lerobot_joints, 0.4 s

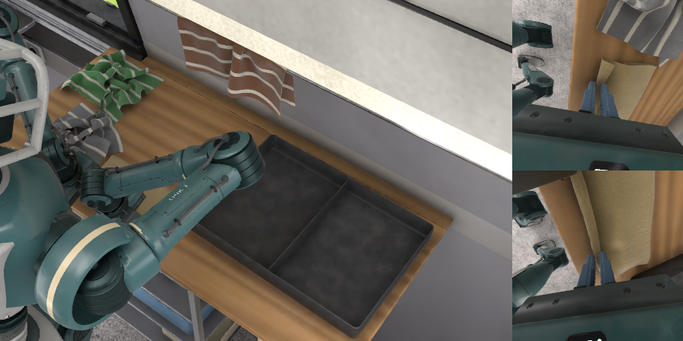R joints 96 9 -118 131 60 -78 40, 289 -24 25, 32 0 -95, 95 -2 32, 10. L joints 98 27 -126 142 50 -75 34, 290 107 23, 33 0 -94, 94 -1 33, 10. Torso joints 380. Base. Camera -255 -763 1290, 51 38 -78, 60 -80 0
{"right_j1.pos": 95.7, "right_j2.pos": 9.1, "right_j3.pos": -117.7, "right_j4.pos": 131.5, "right_j5.pos": 59.8, "right_j6.pos": -77.6, "right_j7.pos": 40.0, "right_grip.pos": 9, "left_j1.pos": 98.1, "left_j2.pos": 26.6, "left_j3.pos": -125.8, "left_j4.pos": 142.4, "left_j5.pos": 50.3, "left_j6.pos": -74.9, "left_j7.pos": 34.1, "left_grip.pos": 9, "t1.pos": 379.9, "forward.pos": 0.0, "left.pos": 0.0, "turn_left.pos": 0.0}

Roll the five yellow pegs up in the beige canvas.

{"right_j1.pos": 95.5, "right_j2.pos": 10.3, "right_j3.pos": -117.2, "right_j4.pos": 130.7, "right_j5.pos": 62.0, "right_j6.pos": -75.9, "right_j7.pos": 37.6, "right_grip.pos": 12, "left_j1.pos": 98.6, "left_j2.pos": 27.2, "left_j3.pos": -125.5, "left_j4.pos": 141.4, "left_j5.pos": 53.2, "left_j6.pos": -72.7, "left_j7.pos": 31.9, "left_grip.pos": 12, "t1.pos": 380.5, "forward.pos": 0.0, "left.pos": 0.0, "turn_left.pos": 0.0}
